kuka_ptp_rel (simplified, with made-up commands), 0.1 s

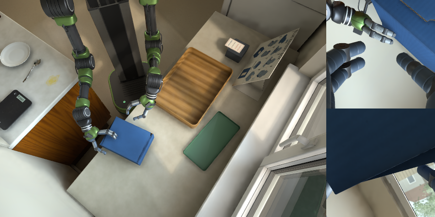R joints 12 8 90 16 -41 -103, 692 -217 891, 68 65 -35, -51 76 41, 99, tips 0 -57 146, 12 63 145, -12 56 146. L joints -13 9 108 14 -74 -87, 587 -41 979, 26 -89 -38, 60 46 -66, 40, tips 0 30 146, 12 -28 147, -12 -28 147. Torso joints 613. Base. Camera 1046 45 2120, -36 8 -93, 28 96 -3

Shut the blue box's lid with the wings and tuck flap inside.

R: PTP_REL {A1 0.00, A2 0.03, A3 -0.05, A4 0.00, A5 0.01, A6 0.00}
R: GRIP(84.3)
R: SET_index({index_x 0.0, index_y -1.8, index_z 0.8})
L: PTP_REL {A1 0.00, A2 0.03, A3 -0.05, A4 0.00, A5 0.01, A6 0.00}
